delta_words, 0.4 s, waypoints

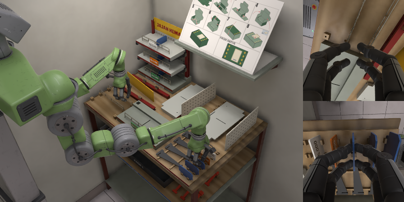R 133 1155 961, 1 100 0, -74 1 -67, 0, tips 18 -6 146, 18 7 146, -18 7 146, -18 -6 146. L -221 1110 1370, 0 100 0, 43 0 90, 12, tips 18 14 147, 18 -14 147, -18 -14 147, -18 14 147. Base. Camera 2062, -4 64 77, 100 6 0

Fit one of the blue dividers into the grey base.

R left 1 up 18 tipaway 0t500524485i500465476m500465475r500535475 L right 0 tipaway 0 close 1t500499500i500500500m500501500r500500500
